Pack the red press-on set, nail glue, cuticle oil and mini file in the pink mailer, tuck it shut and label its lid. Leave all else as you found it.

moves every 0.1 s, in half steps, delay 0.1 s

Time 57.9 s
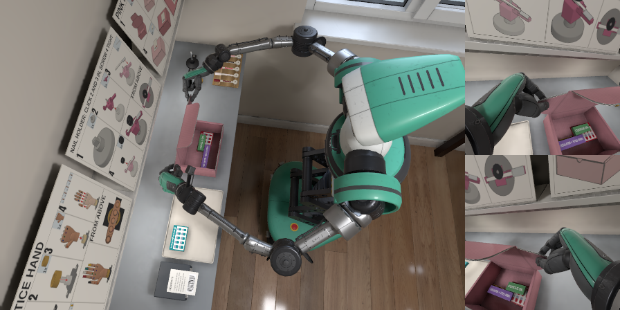C567 R465787429483567427403500523000t515537624i517551625m507543566r490540558l479540553e580757477 L454787356506567574600499493000t515461624i517448626m506456565r491459558l479460553e547763273

R525500491500542500500m500501498r500501499l500501498 L524500501500458500500
R523500487500544500500 L526500503500456500500t502488496m500499498r499499499l500499499
R521502487500544500500m500501498r499501499 L524500507500454498500
R519500485500546500500 L522500509500454498500
R519500483498546500500 L521500513500454498500r500498499l500499500
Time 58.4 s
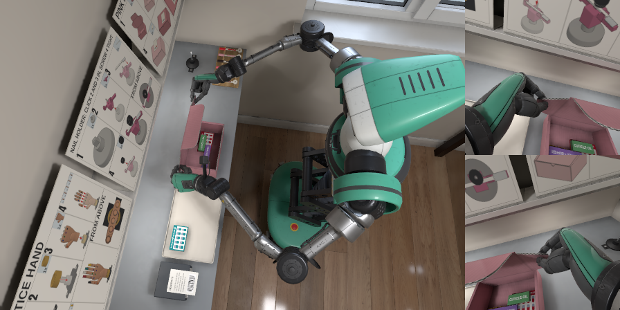C567 R470787428457567440419500558000t514539623i517552625m507545563r490541557l478541551e587755482 L459786356476567570595500532000t513459624i516447626m506455562r490458556l478459551e552765267

R517500479498546500500t503508498i501488496r500501499e481520483 L523500515500454500500
R515500477500544500500 L523500519500456500500t505491497
R514500473500538500500t505505498i502487495r500501499 L523500521500464500500
R514502471500530500500 L523502525500470498500
R514502469500526498500 L521502525500474498500e482510543
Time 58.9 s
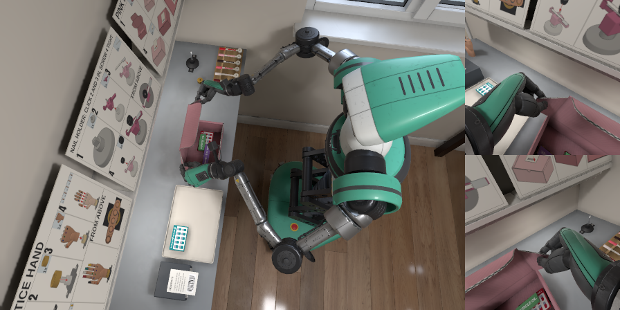C567 R474786425437566460447500585000t514540623i516553626m507545563r490543556l478542551e583760478 L464786358452566557576500565000t513458623i516446626m506455562r490457556l478458551e550772275

R512500471500524498500 L520500527498476498500
R510500470500516498500 L519500527498484498500
R510502470t502509498 L517502527
R508502470 L515502527
R506502470 L513504527
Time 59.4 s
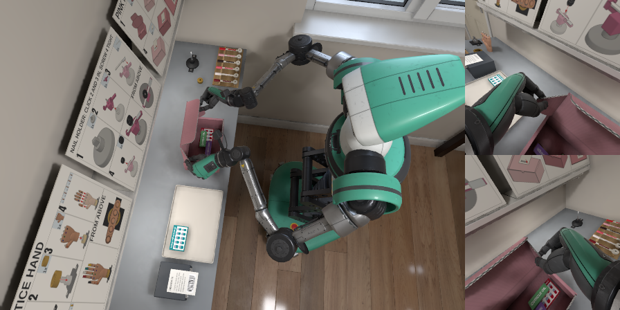C567 R476786419432567470460500591000t518537624i516553626m507545563r490543556l478542551e577764472 L468786363444567549566500575000t514458623i516446626m506455562r490457556l478458551e547775283

R502504468t498510497 L508504529
R502506470498498500500 L509506527500502500500
R517518477500498506500e502508498 L523516517502502506500
R535530482501498512500e520512509 L540528508501502512500
R541538486501496514500 L544536502501504514500
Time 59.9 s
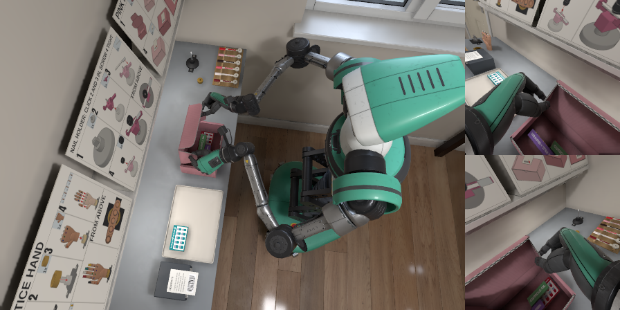C567 R479788414429564471460497592000t518537624i516555626m507545563r490543556l478542551e575765470 L472787367441564549565502576000t518461625i516445626m506455562r490457556l478458551e547777287

R535540488501496514500 L536538502501504514500
R529544488501496512500 L530542502503504512500t499489496i503516494
R527546489501496510500 L528544502501504510500e521514481
R523548491501494510500 L524546501501504510500
R518550493501494510500 L520548501501506512500
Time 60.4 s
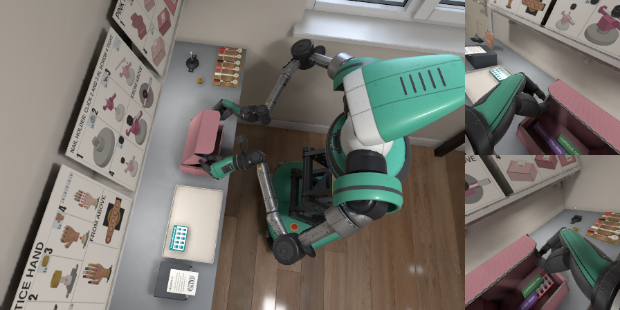C567 R488796412421554471460490591000t516536625i516555626m507545563r490543556l478542551e582770472 L481795366433554551565510575000t517462625i517445626m506455562r490457556l478458551e554782281

R516554499503494512500t498510496i503484494 L516552499501508512500
R514556503503490512500e520510507 L514554495499510512500
R510554505504488508500e520506509 L510552495497512510500t498487496
R506546504504490506500e520512503 L506544496498510508500
R504530500502492502500e516512501 L502528498
